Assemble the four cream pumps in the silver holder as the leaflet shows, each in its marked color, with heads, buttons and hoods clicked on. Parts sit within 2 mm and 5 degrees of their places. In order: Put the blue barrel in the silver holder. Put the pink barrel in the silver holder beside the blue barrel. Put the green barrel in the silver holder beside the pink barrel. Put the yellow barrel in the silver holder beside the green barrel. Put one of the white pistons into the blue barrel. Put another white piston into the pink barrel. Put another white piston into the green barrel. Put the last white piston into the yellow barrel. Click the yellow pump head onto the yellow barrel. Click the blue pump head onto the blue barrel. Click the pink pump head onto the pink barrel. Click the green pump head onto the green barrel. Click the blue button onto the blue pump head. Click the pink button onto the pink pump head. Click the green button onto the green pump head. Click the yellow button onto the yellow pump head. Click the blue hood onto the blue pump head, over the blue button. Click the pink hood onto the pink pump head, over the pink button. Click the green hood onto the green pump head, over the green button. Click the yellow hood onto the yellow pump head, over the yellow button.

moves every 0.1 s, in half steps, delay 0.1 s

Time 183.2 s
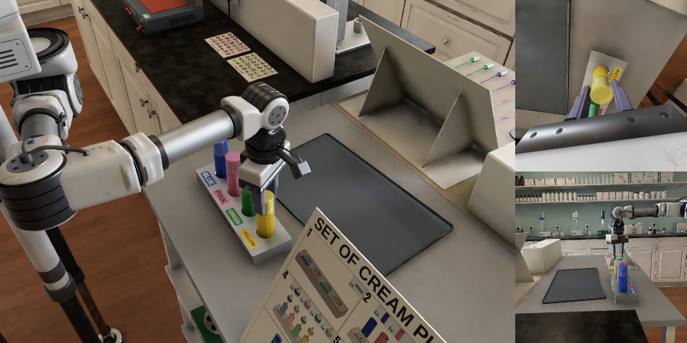C542 R496669413500600500448500414049e420608364

hold
hold
R500488500
R498472501500500500540
R494444502500500500540
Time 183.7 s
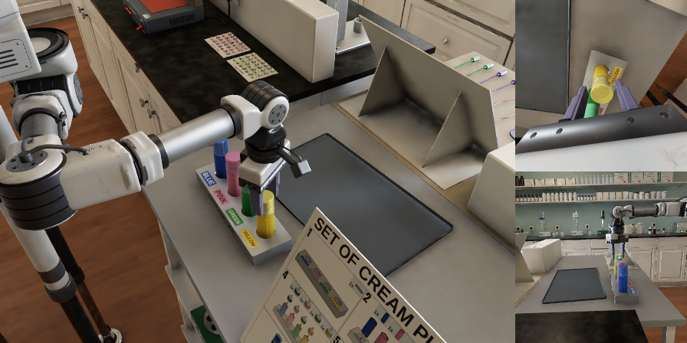C542 R496665413500600500448500414049e419606364

R488424503500500500540
R474412508500500500540
R459414514500500500540
R448432519500500500540e460460501
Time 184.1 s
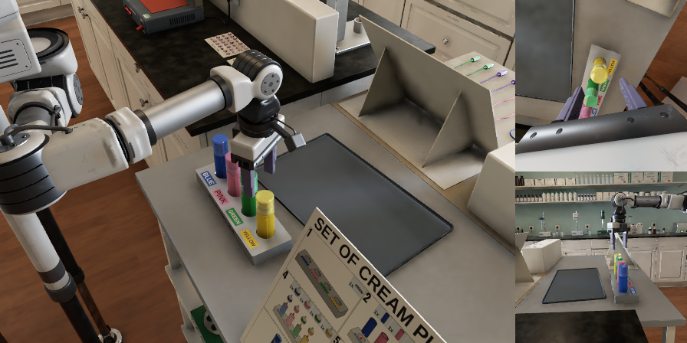C542 R491650415500600500448500414079e415599365

R445454518501500502531
R457478515
R472492509
hold
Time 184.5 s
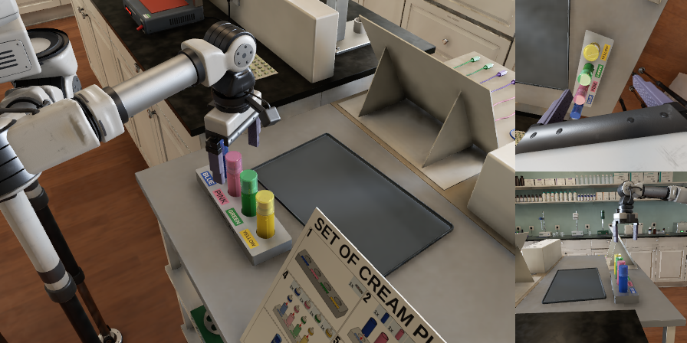C542 R482644418500600500448500414110e409595365

R497502502
hold
hold
R500500500
